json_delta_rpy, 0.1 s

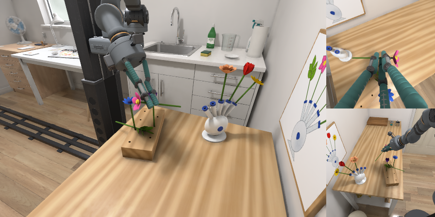R 524 -441 220, 62 -30 -73, 10 -89 45, 10. Base. Camera 733 -818 464, -35 78 -52, 91 41 0

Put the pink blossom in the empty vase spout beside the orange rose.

{"arm": {"position": {"x": 8.3, "y": 10.2, "z": 8.4}, "rotation": {"roll": -3.5, "pitch": -0.4, "yaw": 2.7}, "grip": 0.07}}
